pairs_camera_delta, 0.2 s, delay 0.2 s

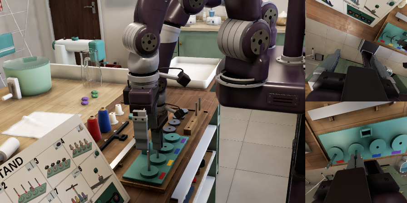R 17 147 1136, 5 92 38, 36 -37 86, 7. L -13 75 792, 5 92 38, 19 -39 90, 94. Base. Camera 650, -4 -93 -38

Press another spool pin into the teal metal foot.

R: position x=+0 y=-2 z=+0 rotation rx=+0.2 ry=+0.0 rz=-0.1 grip=-7 | L: position x=+1 y=-1 z=+0 | base forward=+0 left=+0 turn_left=+0.0
